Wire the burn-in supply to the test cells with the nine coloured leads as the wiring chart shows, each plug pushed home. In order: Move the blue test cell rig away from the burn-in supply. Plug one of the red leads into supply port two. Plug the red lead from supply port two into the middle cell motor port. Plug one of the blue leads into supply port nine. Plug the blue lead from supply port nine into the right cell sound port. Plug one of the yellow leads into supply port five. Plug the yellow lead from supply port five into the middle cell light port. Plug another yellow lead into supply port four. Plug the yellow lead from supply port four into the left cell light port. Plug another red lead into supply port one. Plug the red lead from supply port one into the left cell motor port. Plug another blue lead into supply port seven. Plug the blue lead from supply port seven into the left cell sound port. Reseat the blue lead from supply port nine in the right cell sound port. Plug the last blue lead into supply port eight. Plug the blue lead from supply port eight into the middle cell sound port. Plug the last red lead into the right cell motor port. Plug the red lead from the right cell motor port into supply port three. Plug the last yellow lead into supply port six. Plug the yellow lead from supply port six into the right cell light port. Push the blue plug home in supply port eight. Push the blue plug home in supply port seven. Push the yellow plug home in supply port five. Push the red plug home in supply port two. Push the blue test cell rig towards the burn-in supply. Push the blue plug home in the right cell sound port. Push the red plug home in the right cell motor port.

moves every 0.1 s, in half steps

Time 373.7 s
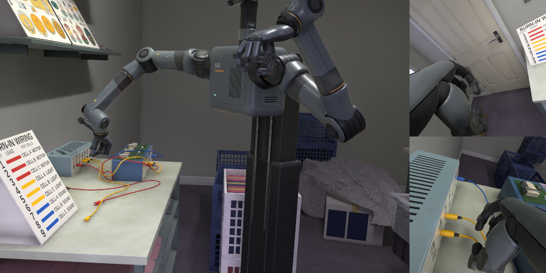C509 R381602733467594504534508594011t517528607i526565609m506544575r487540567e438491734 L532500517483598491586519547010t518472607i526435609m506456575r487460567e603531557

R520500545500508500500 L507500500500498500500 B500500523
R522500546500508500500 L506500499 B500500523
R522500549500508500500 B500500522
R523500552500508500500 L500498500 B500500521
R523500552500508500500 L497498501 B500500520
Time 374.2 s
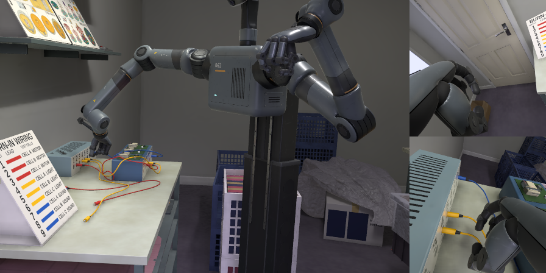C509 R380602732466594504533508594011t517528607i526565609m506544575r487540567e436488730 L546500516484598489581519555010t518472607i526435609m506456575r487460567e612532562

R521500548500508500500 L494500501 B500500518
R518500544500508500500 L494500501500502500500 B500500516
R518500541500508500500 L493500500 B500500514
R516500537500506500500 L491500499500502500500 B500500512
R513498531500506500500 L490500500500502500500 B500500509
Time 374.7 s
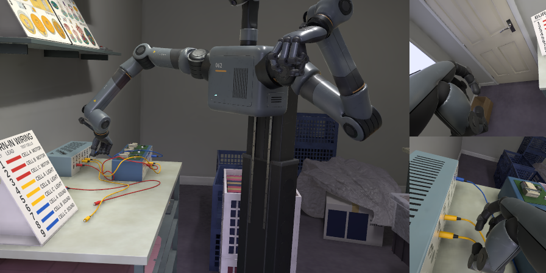C509 R381602734466594505534508594011t517528607i526565609m506544575r487540567e435487729 L552500516484598489579519558010t518472607i526435609m506456575r487460567e617531565

R512500525 L487500501500502500500 B500500505
R509500523500504500500 L486500500500502500500
R506500519 L486500500500504500500
R505500513500502500500 L488500499
R504500508 L493500500
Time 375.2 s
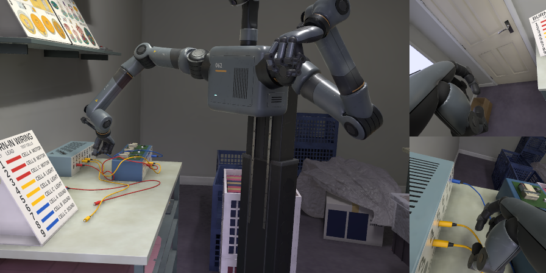C509 R383602738466594505536508593011t517528607i526565609m506544575r487540567e436486730 L549500516484598489580519557010t518472607i526435609m506456575r487460567e618530565

hold
hold
hold
R502470489500498500500
R505442475500494500500
R510428444500486500500
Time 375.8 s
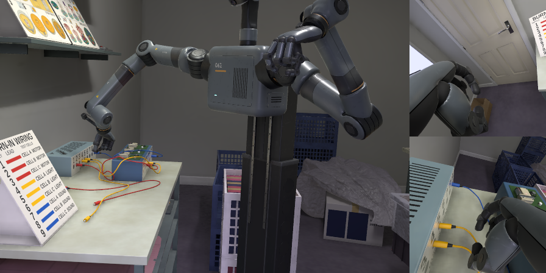C509 R383596736466594505535508594011t517528607i526565609m506544575r487540567e439482733 L549500516484598489580519557010t518472607i526435609m506456575r487460567e618530564

R517428412500480500500
R520438390502476501500
R519454380502474501500
R518468374500472500500
R520476371500472500500
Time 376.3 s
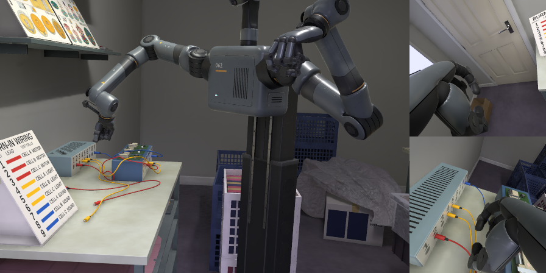C509 R389581707465594497512508599011t517528607i526565609m506544575r487540567e441477734 L549500516484598489580519557010t518472607i526435609m506456575r487460567e618530564

R523482370499472502500
R524488373499474502500e462506445
R525492372500474500500
R525494372500472500500
R525500372500472500500
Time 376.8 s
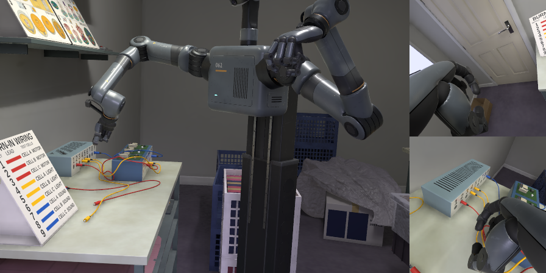C509 R395577671467594488486508599011t517528607i526565609m506544575r487540567e431480718 L549500516484598489580519557010t518472607i526435609m506456575r487460567e618530565

R525504372499474502500
R526508373499474502500
R527510375499472502500e479520403
R528514374499472502500
R528518374499474502500
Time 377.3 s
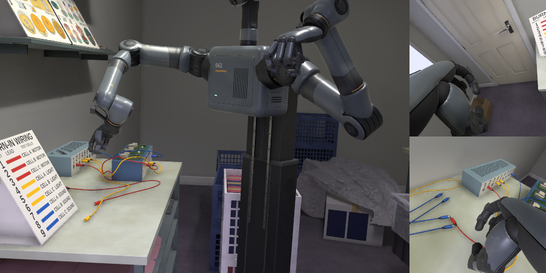C509 R403580636470593480461508592011t517528607i526565609m506544575r487540567e424486693 L549500516484598489580519557010t518472607i526435609m506456575r487460567e618530564

R527524375498476499500
R527530378498474499500
R529536379499474502500
R528542381499476502500
R527550385497478501500
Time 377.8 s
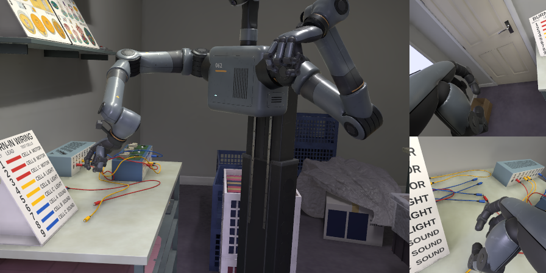C509 R411589603475593473441508581011t517528607i526565609m506544575r487540567e427496666 L549500516484598489580519557010t518472607i526435609m506456575r487460567e618530564

R526560392497478501500
R521574405497480501500
R515582421499484502500
R511578449500490500500
R504560473
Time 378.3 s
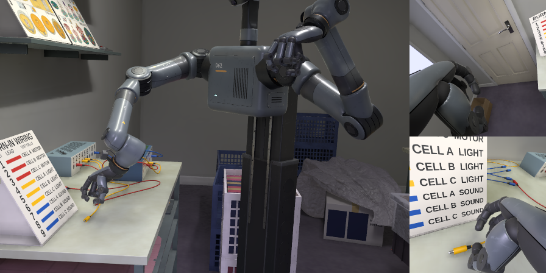C509 R416609579480593470430508571011t517528607i526565609m506544575r487540567e442513646 L549500516484598489580519557010t518472607i526435609m506456575r487460567e618530564

R498532492497498501500
hold
hold
hold
hold
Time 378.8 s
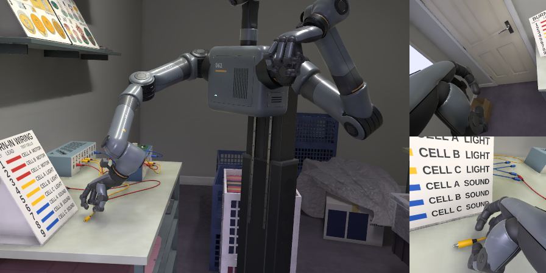C509 R416613577480593468429508570011t517528607i526565609m506544575r487540567e444515645 L549500516484598489580519557010t518472607i526435609m506456575r487460567e618530564

hold
R498500499
hold
hold
hold
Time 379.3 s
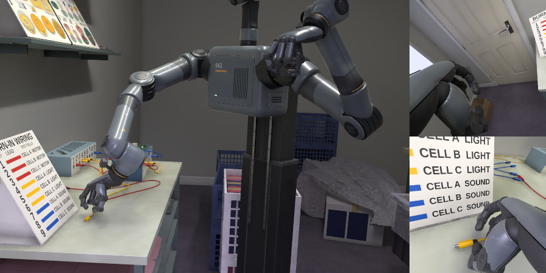C509 R416613577480593468429508570011t517528607i526565609m506544575r487540567e444516645 L549500516484598489580519557010t518472607i526435609m506456575r487460567e618530564

R495516489
R490532483500498500500
R493534488
R498524496
R502514501
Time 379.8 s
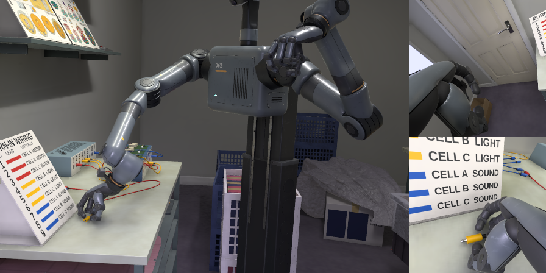C509 R415619575480593468428508569011t517528607i526565609m506544575r487540567e450521642 L549500516484598489580519557010t518472607i526435609m506456575r487460567e618530564

hold
hold
Rt501502500i500498500
Rt500504500i499495500
hold
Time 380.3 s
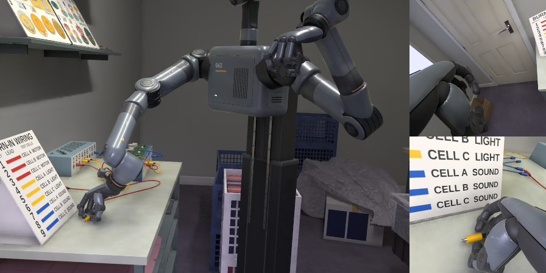C509 R415620575480593468428508569007t517530607i525562609m506544575r487540567e450521642 L549500516484598489580519557010t518472607i526435609m506456575r487460567e618530564

Ri500495500
Ri500495500
Rt500501500i499495500
Rt500502500i500498500
Rt501501500i500498499
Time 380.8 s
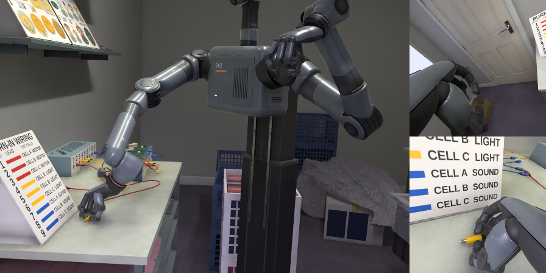C509 R415620575480593468428508569003t517532607i525557609m506544575r487540567e450521642 L549500516484598489580519557010t518472607i526435609m506456575r487460567e618530564

Rt501504499i500496498m500500497r500500497
hold
Rm500500497r500500497
Ri500496499m500500497r500500497
Rm500500497r500500497
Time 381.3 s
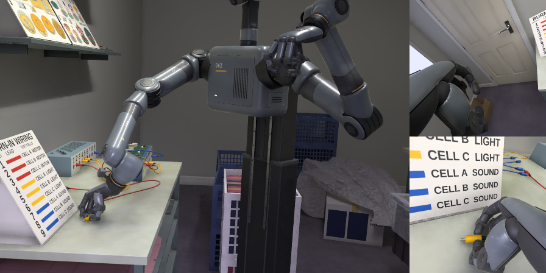C509 R415620575480593468428508569001t517532607i525556609m506544571r487540563e450521642 L549500516484598489580519557010t518472607i526435609m506456575r487460567e618530564

Rm500500497
Rt501504498m500500497r500500497
Rt501505498i500495498m500500497r500501498
Rt501508497i500493496m500500497r500501498
R500498500t501509497i499492496m500500497r500501498
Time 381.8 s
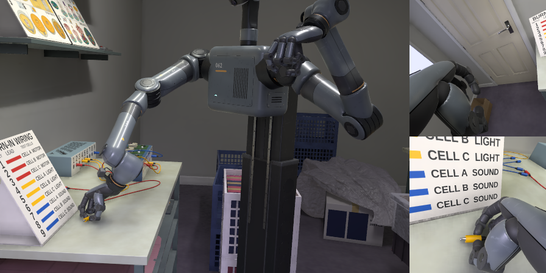C509 R415619575480593468428508569000t517533607i525555608m506544566r487541559e450521642 L549500516484598489580519557010t518472607i526435609m506456575r487460567e618530564

R498490499m500501498r500501498
R498480499t501508497i499493497m500501498
R502462501t501505498i499496498r500501499
R506444509499502502500t502504498
R519426522496504502500
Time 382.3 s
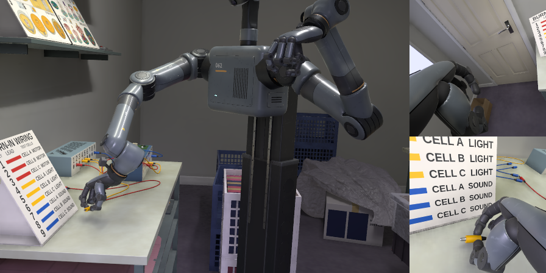C509 R416609576479592467429509570000t517533608i525555609m506545564r486543557e445515644 L549500516484598489580519557010t518472607i526435609m506456575r487460567e618530564

R535424538493506503500t502505498i500495497
R553452558491508506500t501507497
R564492573490510508500i499494496
R556538563491508506500t501508497i499493496
R540568544494506505500t502509496i500492495
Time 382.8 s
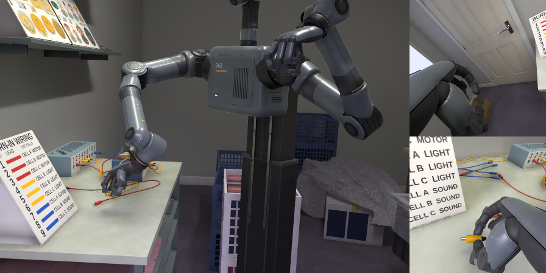C509 R429606591472588461433511574000t517533608i525555609m506545564r486543557e435507653 L549500516484598489580519557010t518472607i526435609m506456575r487460567e618530564

R524570526498504503500t502508497i500493496r500500499
R510552510t502505498i500496498
R504534505500502500500t502504498
R501520503m500500501r500500501
R502516501t501504498
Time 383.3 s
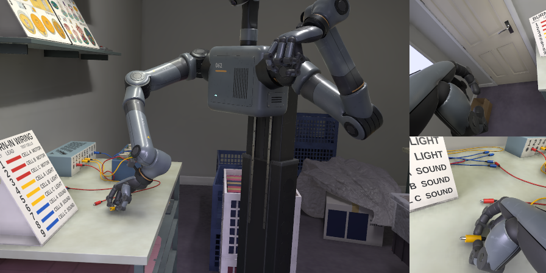C509 R431617594470587461435511575001t517533608i525555609m506545564r486543557e439515652 L549500516484598489580519557010t518472607i526435609m506456575r487460567e618530564

R500514500t501503499i500497499
R500508500t500501500i500499500r500500499
Rt500499500i500501500m500500499
Rt500499500i500501500
Rt500498499i500502499
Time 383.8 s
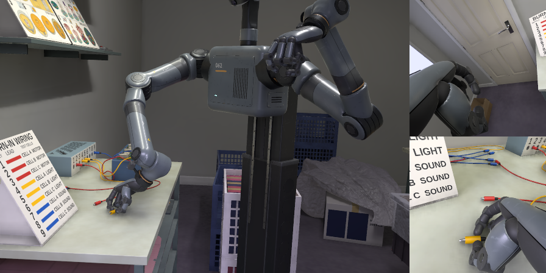C509 R432619594470587461435511575003t517532608i525556609m506545564r486543556e440517651 L549500516484598489580519557010t518472607i526435609m506456575r487460567e618530564

Rt500497500i500503500
Rt500494500i501507500m500500502r500499502
Rt500495500i501508500m500499505r500499505
Rt500498500m500498507r500497506
Rm500499508r500498506
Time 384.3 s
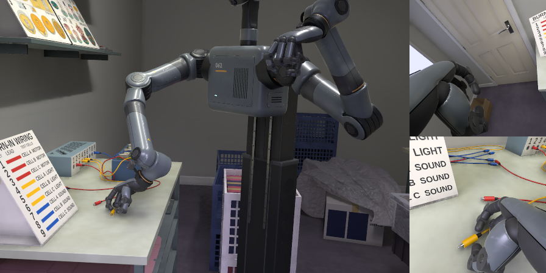C509 R432619594470587461435511575011t517526608i526565609m506543569r487540561e440517651 L549500516484598489580519557010t518472607i526435609m506456575r487460567e618530564

R500498500t500501500m500500506r500499506
R501486503501498498500m500501504
R502474504502494497500
R502476508508488496500m500500501
R504486515513480495500r500500501
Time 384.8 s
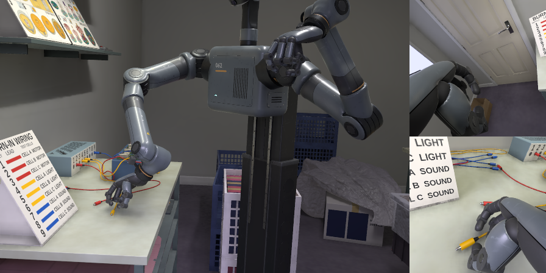C509 R432614595475590463430510571011t517527608i526565609m506544574r487540566e437513653 L549500516484598489580519557010t518472607i526435609m506456575r487460567e618530564

R505492518515476493500
R506492516516476491500
R504494512513480495500
R503496509509486497500
hold
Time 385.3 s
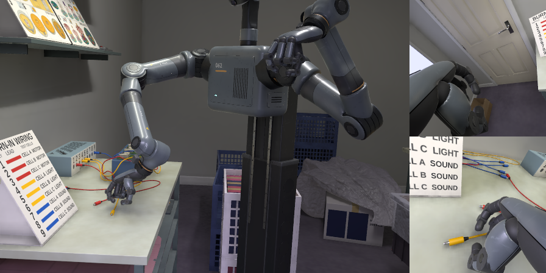C509 R434613599486594470419506558011t517527608i526565609m506544575r487540567e434508655 L549500516484598489580519557010t518472607i526435609m506456575r487460567e618530564

hold
hold
R498502496501492498500
R494506491501480498500
R491508489500472500500
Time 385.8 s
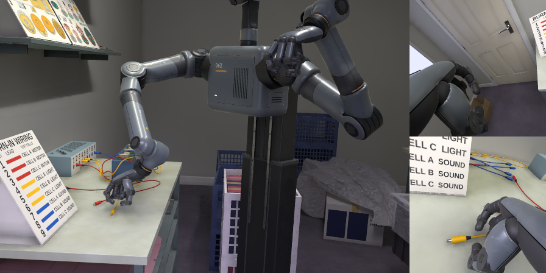C509 R433614598490595469413507549011t517527608i526565609m506544575r487540567e434507656 L549500516484598489580519557010t518472607i526435609m506456575r487460567e618530564

R489508485500466500500
R488508482500464500500
R491508482501464498500
R491510484501466498500
R492512487500472500500
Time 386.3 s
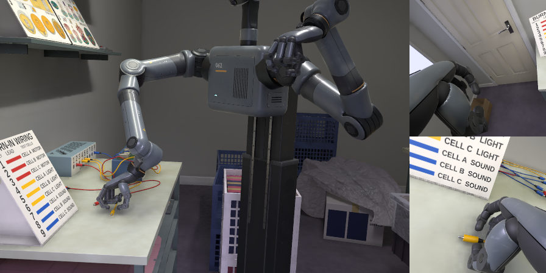C509 R431617593501595468402507519011t517527608i526565609m506544575r487540567e433505657 L549500516484598489580519557010t518472607i526435609m506456575r487460567e618530564

R495516494500486500500
R498520499500496500500
R500514500
hold
Rt500502500i500497500
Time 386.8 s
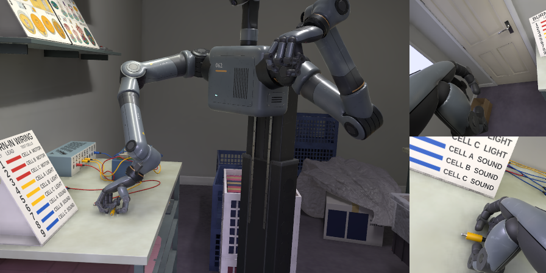C509 R431619593502595468401507515011t517528607i526565609m506544575r487540567e433507657 L549500516484598489580519557010t518472607i526435609m506456575r487460567e618530564

Rt500504500i499495500
hold
Ri500495500
Rt500502501i500495500
Ri500495500
